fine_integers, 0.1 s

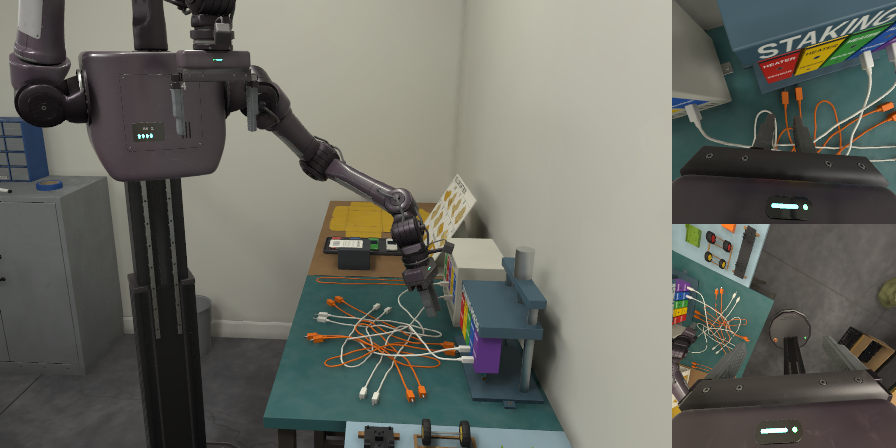R 443 36 591, 0 0 -100, 0 -100 0, 110. L 356 582 97, 30 23 -93, 61 -80 0, 26. Base. Camera 1366 -211 706, -85 44 -29, 45 89 0
44265,3629,59127,31397,-1,-36,11000,35571,58169,9711,-28155,-9499,-5428,2579,0,0,0

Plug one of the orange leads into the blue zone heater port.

44232,3625,59134,31403,-1,-28,11000,35776,58285,9184,-27974,-9708,-5557,1979,-8,-4,-1
